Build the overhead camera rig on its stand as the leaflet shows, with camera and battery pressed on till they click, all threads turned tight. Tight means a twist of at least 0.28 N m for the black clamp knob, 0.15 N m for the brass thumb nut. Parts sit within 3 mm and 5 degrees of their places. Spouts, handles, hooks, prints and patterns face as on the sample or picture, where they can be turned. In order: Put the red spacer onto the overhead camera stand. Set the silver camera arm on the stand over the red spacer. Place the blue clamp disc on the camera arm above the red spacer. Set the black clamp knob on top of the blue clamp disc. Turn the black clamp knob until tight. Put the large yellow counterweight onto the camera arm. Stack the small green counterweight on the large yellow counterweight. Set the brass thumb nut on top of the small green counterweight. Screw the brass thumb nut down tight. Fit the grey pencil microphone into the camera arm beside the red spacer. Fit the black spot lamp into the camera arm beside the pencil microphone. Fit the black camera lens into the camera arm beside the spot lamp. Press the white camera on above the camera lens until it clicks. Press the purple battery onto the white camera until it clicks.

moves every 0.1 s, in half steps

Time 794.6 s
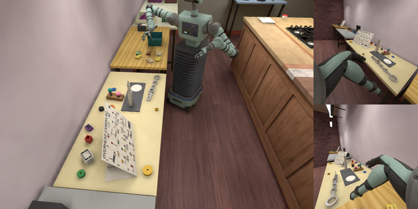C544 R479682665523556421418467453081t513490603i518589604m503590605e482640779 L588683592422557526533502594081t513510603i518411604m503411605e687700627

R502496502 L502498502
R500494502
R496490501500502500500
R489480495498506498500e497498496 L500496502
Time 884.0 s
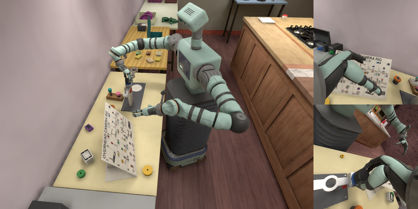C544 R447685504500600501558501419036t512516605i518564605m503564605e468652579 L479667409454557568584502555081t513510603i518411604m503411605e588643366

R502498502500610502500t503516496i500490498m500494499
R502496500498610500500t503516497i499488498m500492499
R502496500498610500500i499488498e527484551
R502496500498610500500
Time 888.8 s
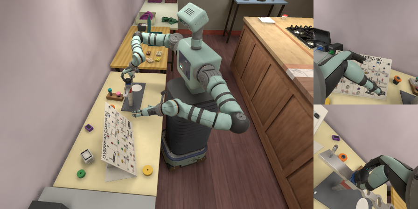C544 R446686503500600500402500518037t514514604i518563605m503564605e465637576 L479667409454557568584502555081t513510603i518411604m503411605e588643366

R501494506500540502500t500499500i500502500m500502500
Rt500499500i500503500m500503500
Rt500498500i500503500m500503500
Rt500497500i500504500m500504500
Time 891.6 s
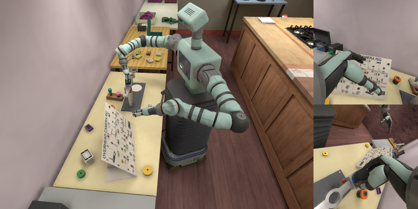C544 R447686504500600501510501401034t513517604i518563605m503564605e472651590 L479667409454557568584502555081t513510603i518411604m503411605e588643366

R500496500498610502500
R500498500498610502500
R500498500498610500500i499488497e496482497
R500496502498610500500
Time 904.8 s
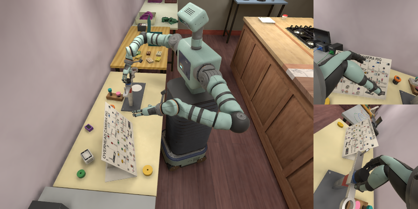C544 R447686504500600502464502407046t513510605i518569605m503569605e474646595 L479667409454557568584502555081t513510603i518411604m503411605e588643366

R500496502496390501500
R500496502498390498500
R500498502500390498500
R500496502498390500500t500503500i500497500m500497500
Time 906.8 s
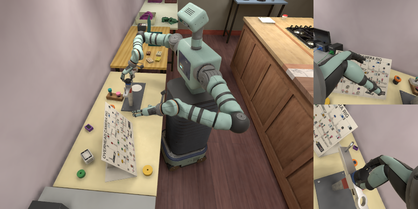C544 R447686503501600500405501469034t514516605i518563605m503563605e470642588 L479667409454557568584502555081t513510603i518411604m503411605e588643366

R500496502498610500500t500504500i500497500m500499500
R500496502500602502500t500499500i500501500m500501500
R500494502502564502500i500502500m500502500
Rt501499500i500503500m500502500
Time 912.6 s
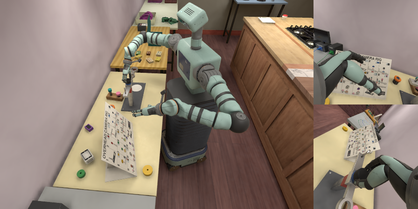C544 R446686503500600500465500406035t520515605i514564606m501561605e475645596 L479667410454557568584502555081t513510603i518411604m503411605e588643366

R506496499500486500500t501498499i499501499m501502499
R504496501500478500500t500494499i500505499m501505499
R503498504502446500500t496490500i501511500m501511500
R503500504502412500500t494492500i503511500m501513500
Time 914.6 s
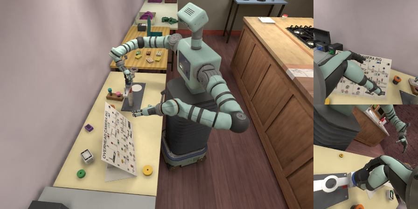C544 R447687504500600500563500422034t511516604i518562605m503562605e468649581 L479667410454557568584502555081t513510603i518411604m503411605e588643366

R502496500500504500500t506533488i499477493m501488496
Rt507537485i499475491m500486495
R502496502t506538484i499474491
hold
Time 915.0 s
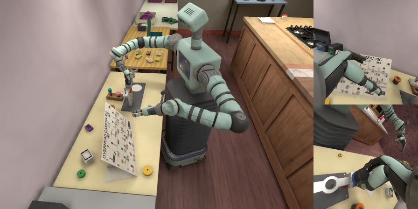C544 R446687503500600500561500421033t512517604i519562605m503562605e468649582 L479667409454557568584502555081t513510603i518411604m503411605e588643366

Rm501486495
hold
R504494503
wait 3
R504494503500546500500
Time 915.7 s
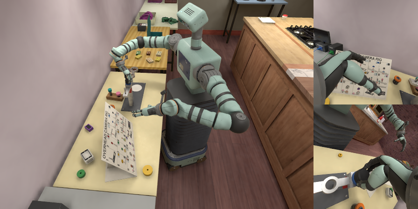C544 R447687503500600501557500418033t511516604i519562605m503562605e468649582 L479667409454557568584502555081t513510603i518411604m503411605e588643366

R504494501500584500500
R504494503498562500500t507538483
hold
hold
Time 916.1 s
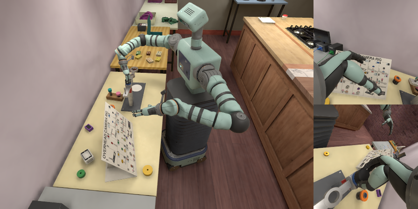C544 R447687504500600500525500403033t510517604i519562605m503563605e472648590 L479667409454557568584502555081t513510603i518411604m503411605e588643366

Rt510537484
R502494502500506502500
R502494502500536502500
R504494501500562500500
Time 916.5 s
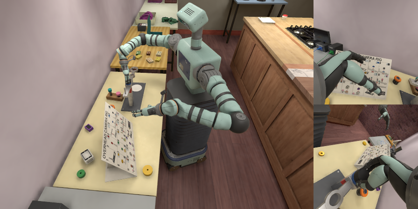C544 R446687503500600500507500400033t513517604i519562605m503562605e472647592 L479667409454557568584502555081t513510603i518411604m503411605e588643366

R504494501498546500500
hold
hold
R504494501
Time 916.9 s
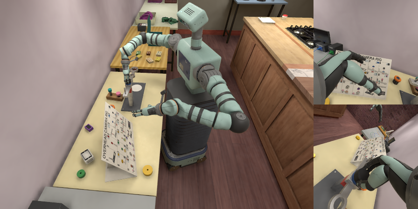C544 R447687503500600500494500400033t512517604i519562605m503562605e474646594 L479667409454557568584502555081t513510603i518411604m503411605e588643366

R504494501500508500500
R504494501500536500500
R504494501500560500500
R504494501498546500500
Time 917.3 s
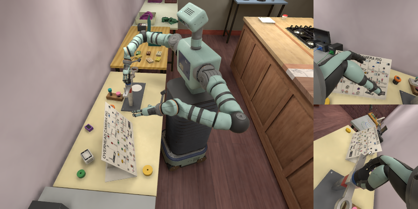C544 R447687503500600500466500406033t511517604i519562605m503562605e474643596 L479667409454557568584502555081t513510603i518411604m503411605e588643366

hold
hold
hold
R502494502502536500500
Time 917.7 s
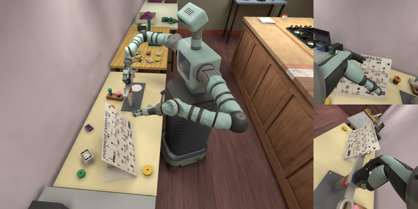C544 R447687503500600500460500408033t511517604i520562605m503562605e475643596 L479667409454557568584502555081t513510603i518411604m503411605e588643366

R502494500500566500500t510538483i497473490
R502494500498548502500
R502494502500518502500
Ri501474491
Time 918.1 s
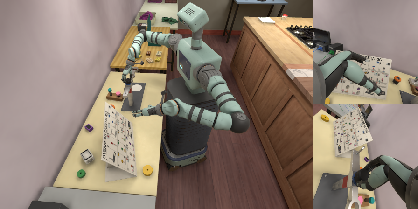C544 R447687503500600500436500423033t511516604i516562605m503562605e474641595 L479667409454557568584502555081t513510603i518411604m503411605e588643366

hold
R501492504498508500500
R502494502500538500500
R502494500500562500500
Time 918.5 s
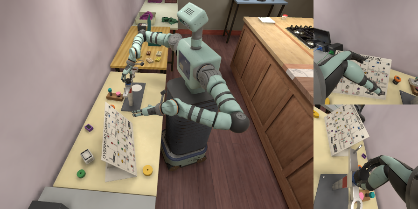C544 R447687503500600500424500436032t510517604i522561605m504563605e473641593 L479667410454557568584502555081t513510603i518411604m503411605e588643366

R500494500500546500500i495474490
R500492502
Rt515538483m499484495
hold
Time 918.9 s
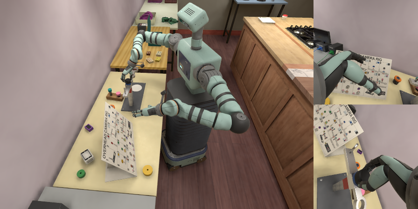C544 R447687502500600500416500446033t508516604i517561605m503563605e471641591 L479667409454557568584502555081t513510603i518411604m503411605e588643366

R499492506500508502500t516539483i500476491m500485495
R499494506500526502500
R499492506500542500500
R501492504500534500500i497475491
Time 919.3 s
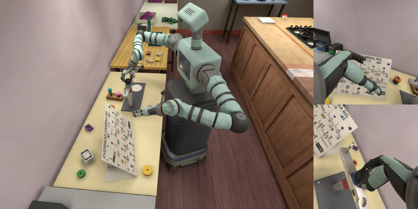C544 R447687503500600500408500462032t508516604i520560605m504563605e470640588 L479667409454557568584502555081t513510603i518411604m503411605e588643366

hold
Rt517539482
hold
R499494506500508500500
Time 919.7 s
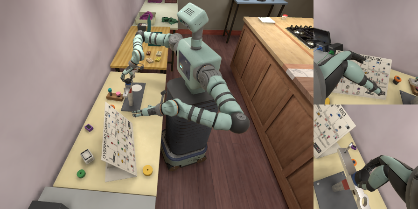C544 R447687502499600500407499464033t508516604i518561605m504563605e469640587 L479667409454557568584502555081t513510603i518411604m503411605e588643366

R499494506500520500500
R499492506500530500500
R499492506500524500500t518540482
R501492506500514500500
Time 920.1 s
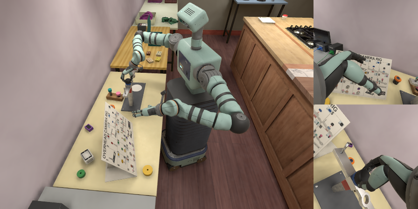C544 R447687502499600500403499477033t508516604i518560605m504563605e468639584 L479667409454557568584502555081t513510603i518411604m503411605e588643366

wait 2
Rt512531489i499482494m500488496
Rt505511498i499494499m500496499
Rt500499500i500501500m500501500
Rt500499500m500501500
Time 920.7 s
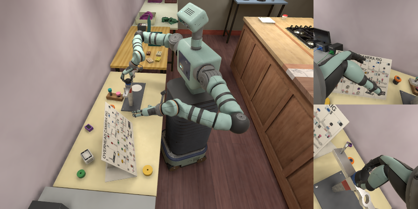C544 R447686502499600500402499478035t512515604i518561605m504564605e467639583 L479667409454557568584502555081t513510603i518411604m503411605e588643366

Rt500499500i499502500m500501500
R501496506t500499500i499501500m500502500
Rt500495499i499504500m500505500
Rt500489499i500511500m500510500
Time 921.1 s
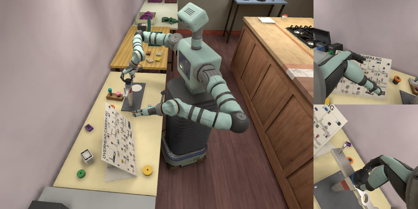C544 R446686503499600500402499480041t512512604i517565606m504567605e467638583 L479667409454557568584502555081t513510603i518411604m503411605e588643366

Rt501491500i500513500
Rt501496501i500507500m500505500
Ri500500499m499500500
Rt500502500i500497500m500499500
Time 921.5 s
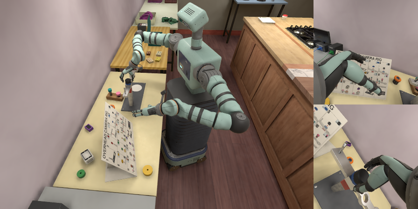C544 R446686503499600500402499480056t513505605i517573605m503574606e467638583 L479667409454557568584502555081t513510603i518411604m503411605e588643366

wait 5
R502498502
hold
hold
hold
R500478502 L503512492498496498500t500499500
R503456504 L505530479495492495500t500490503i500506502m500504501
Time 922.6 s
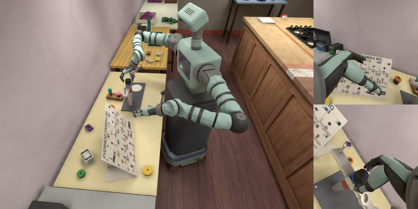C544 R446685503499600500402499480055t513506604i517573606m504573606e467637583 L479668408454558567583501556081t513510603i518411604m503411605e588644366

R506438511494502499500 L509550464495486493500t500498501i500502501m500502500
R505424522485504496500 L510566452492482489500t500490502i500505501m500503500
R508420533477506497500 L509574448490480487500t500502500i500500499
R512424543471508496500 L509576448489478489500
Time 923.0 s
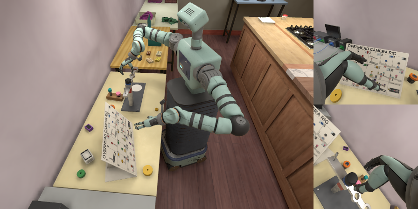C544 R447669507501599490402499482055t513506604i517573606m504573606e472629591 L480683398451565558575498566074t513502605i518418606m503414605e591651368

R510428545467508496500 L510576450491478489500
R510428545467510496500 L509576448490480487500
R510426545469510496500 L509576446490480487500
R510428543469508496500 L509576446490478487500
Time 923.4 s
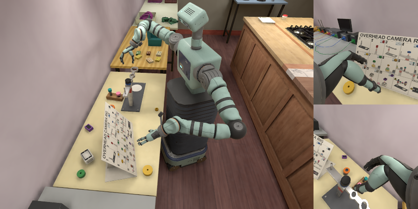C544 R449654516502594466401499490055t513506604i517573606m504573606e485622606 L482700386449573546564497577078t513506604i518418606m503414605e593662370

R512428543467508496500 L509576446490478487500
R511430541469508496500 L509578446488478487500
R508444533477508497500 L509576446488478487500
R507462521484506498500 L507574447491480489500
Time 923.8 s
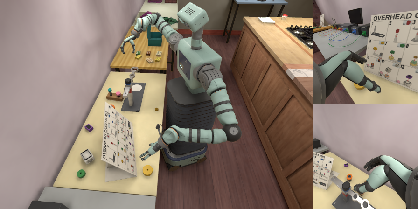C544 R451639523502584446400500496055t513506604i517573606m504573606e501616616 L484718373450581532550498586078t513507604i518418606m503414605e592673374

R504480512492502499500 L505574449491480489500
L506570451491480489500
L505552463493484491500
L505530477495490495500e487514508
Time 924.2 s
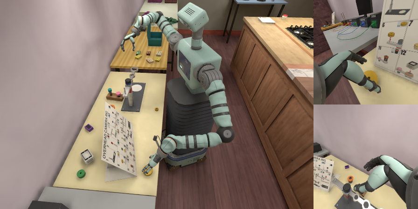C544 R451637524502582443400500497055t513506604i517573606m504573606e504614618 L485734362453586520538499592078t513507604i518418606m503414605e588682379

L503512490
hold
L502498500
hold
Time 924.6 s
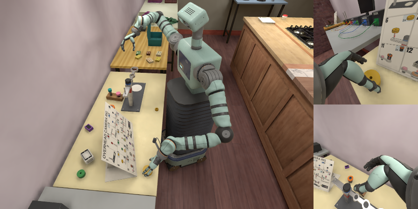C544 R452637524502582443400500497055t513506604i517573606m504573606e504614618 L485736361453586519537500593078t513507604i518418606m503414605e587682379

L500500502
L500514502
L502530500t500497500i500497499m500502500
L502532500498500500500i500499499m500504500
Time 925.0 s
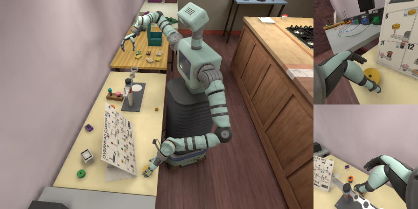C544 R451637524502582443400500497055t513506604i517573606m504573606e504614618 L485740361453586519537500593077t513506604i518418606m503414605e587684380

L502530500t500495500i500499499m500505500
L502526502i500499499m500505500
L502522502i500498499
L502512500t500499500i500497498
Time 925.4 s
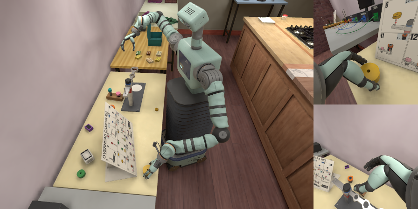C544 R452637524502582443400500497055t513506604i517573606m504573606e504614618 L485747361453587518537500593068t513501605i517421607m504420605e586688383

L502502500t500498500i500493498
L502498502t500491501i500497500m500502500
Lt500497500i500497498m500503500
Lt500496500m500505500
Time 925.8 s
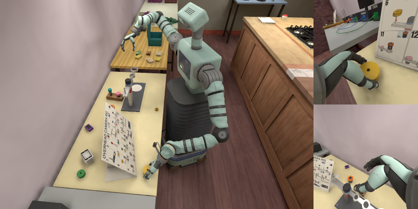C544 R452637524502582443400500497055t513506604i517573606m504573606e504614618 L486747361453587518537500593063t513496605i517419606m504422605e586688383

Li500501499m500505500
Lt500497500i500504500m500505500
Lt500497500i500505500m500505500
Lt500497500i500505500m500500499
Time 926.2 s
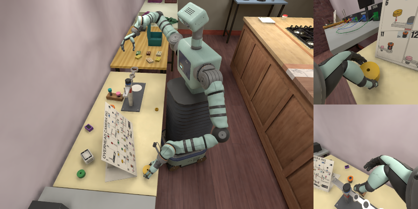C544 R451637524502582443400500497055t513506604i517573606m504573606e504614618 L486747361453587518537500593058t513495605i517422605m504427605e586688383

Lt500502500i500504500
Lt500502500i500505500
Lm500500501
Lt500498500i500501500m500501501
Lt500490500i500505500m500504500
Lt501482499i500510500m500506499
Lt501481498i500512500m500507499
Lt501481497i500514499m500508499
hold
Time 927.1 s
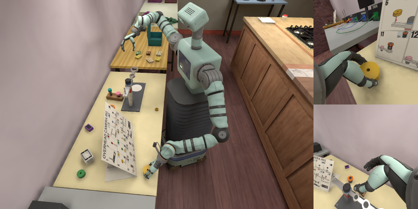C544 R452637524502582443400500497055t513506604i517573606m504573606e504614618 L486747361453587518537500593053t513493605i518426605m503427605e586688383

hold
Lt501481498
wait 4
L502492500
hold
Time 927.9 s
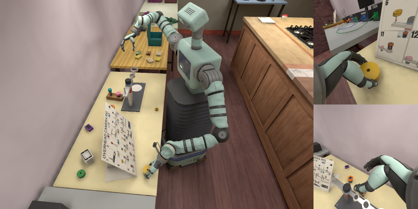C544 R451637524502582443400500497055t513506604i517573606m504573606e504614618 L486747361453587518537500593053t512493604i518427605m503428605e586688383

hold
L502492502500500500500
R502498502498500500500
L502492502
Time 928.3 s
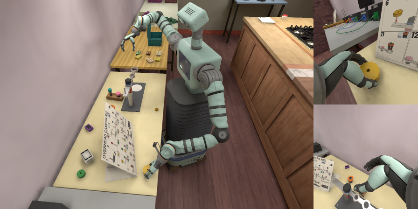C544 R451637524502582443400500497055t513506604i517573606m504573606e504614618 L486747361454587518537500593053t512493604i518427605m503428605e586688383

L502480502
L502462502
L499438508500502500500e507468475
R504496503 L496414517500508500500
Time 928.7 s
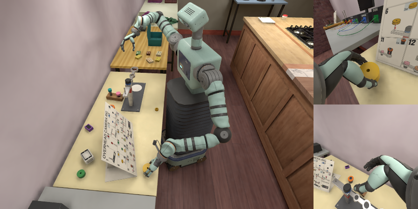C544 R451637524502582443400500497055t513506604i517573606m504573606e504614618 L485740361454587518537500593053t512493604i518427605m503428605e587685380

L492402529500514500500
L485398542500518500500t503480498
L484398548500520500500
L482398551500520500500
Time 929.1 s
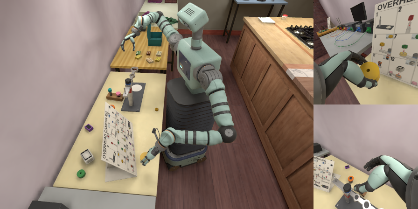C544 R452637524502582442400500497055t513506604i517573606m504573606e505614618 L483719369456587523548500588053t512493604i518427605m503428605e587674374

L482400551500520500500
L484400548500520500500e479442477
L484398548500520500500e477438477
L484398548500520502500e473440481
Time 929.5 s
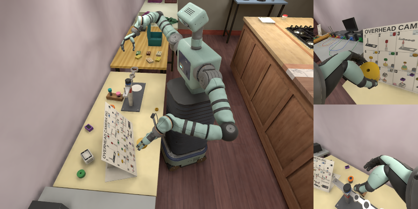C544 R452637524502582443400500497055t513506604i517573606m504573606e505614618 L479699380461587529560500580053t513493604i518427605m503428605e583661368

L482400551502522502500
L481400555502522500500
L478410565500522500500
L473420574500522502500
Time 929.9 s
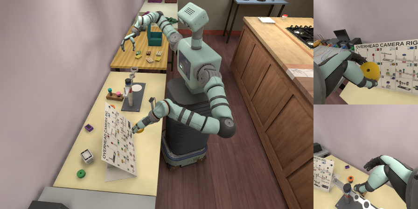C544 R452637524502582443400500497055t513506604i517573606m504573606e505614618 L474679393466587535572500569053t513493604i518427605m503428605e575651366

L471436583500522502500
L470452593500522500500
L466468597500522500500
L465482599502522500500
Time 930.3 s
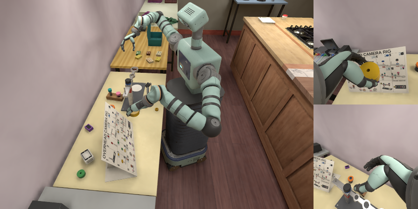C544 R452637524502582443400500497055t513506604i517573606m504573606e505614618 L467669412472587540583500556053t513493604i518427605m503428605e558652367

L467490601502522500500
L467492603500520502500e410528538
L467494601500520502500
L467494601500520502500
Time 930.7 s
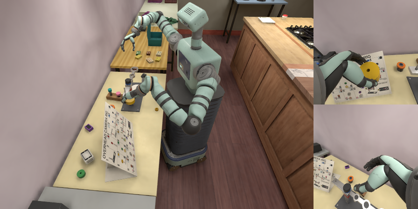C544 R451637524502582443400500497055t513506604i517573606m504573606e505614618 L459669435479587544591500542053t513493604i518427605m503428605e538657375

L467494599502520500500
L467494599502520500500
L467494599500518502500
L467494599500518502500
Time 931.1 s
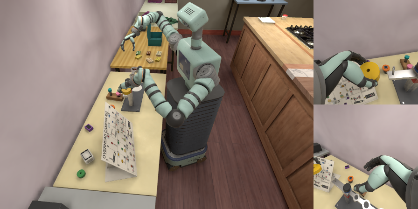C544 R451637525502582443400500497055t513506604i517573606m504573606e505614618 L451669458486587547596500528053t513493604i518427605m503428605e521658388

L468494597502518502500
L470496591502518502500e449510569
L480508561502512500500
L493520527502506500500
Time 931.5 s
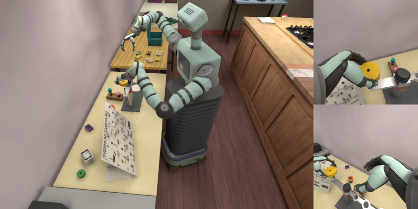C544 R451637525502582442400500497055t513506604i517573606m504573606e505614618 L444670477492587548599500516053t513493604i518427605m503428605e510659401

L501514506
L503502496500500502500
L503496496
hold
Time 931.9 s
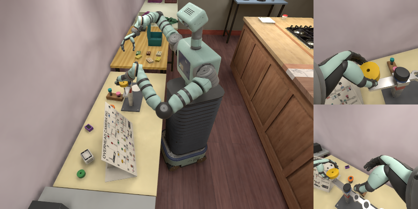C544 R452637524502582442400500497055t513506604i517573606m504573606e505614618 L444673478492587548599500515053t513493604i518427605m503428605e510661402

hold
hold
hold
L505494495
